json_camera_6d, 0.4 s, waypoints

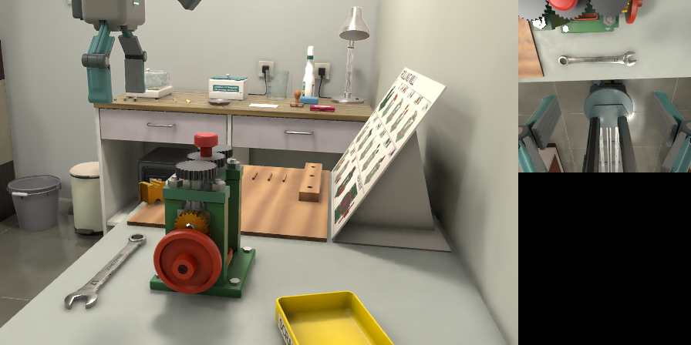R -173 -95 603, -3 96 28, -14 27 -95, 91. Base. Camera 336, 3 -96 -28
{"arm": {"position": [-0.173, -0.095, 0.603], "rotation": [0.990, 0.065, -0.126, -0.139, 0.273, -0.952], "gripper": 0.091}, "base": [0.000, 0.000, 0.000]}

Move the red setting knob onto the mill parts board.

{"arm": {"position": [-0.092, -0.114, 0.618], "rotation": [0.989, 0.067, -0.135, -0.148, 0.273, -0.951], "gripper": 0.065}, "base": [0.000, 0.000, 0.000]}
